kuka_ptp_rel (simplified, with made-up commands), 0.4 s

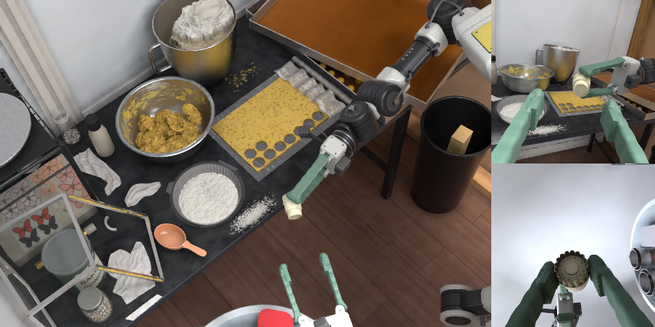R joints 74 66 -68 124 5 2 -37, 580 -152 963, 56 82 -8, 6 -14 -99, 36. L joints 91 50 -88 120 9 3 -120, 551 14 978, 34 -94 0, -94 -34 0, 70. Torso joints 345. Camera 523 520 2186, 12 -52 -84, -99 -10 -8

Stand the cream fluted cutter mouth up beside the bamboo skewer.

R: PTP_REL {A1 -4.17, A2 13.93, A3 -0.27, A4 7.54, A5 0.47, A6 -9.39, A7 -17.42}
R: GRIP(29.7)
L: PTP_REL {A1 -0.17, A2 0.84, A3 0.06, A4 0.33, A5 0.04, A6 0.56, A7 -0.01}
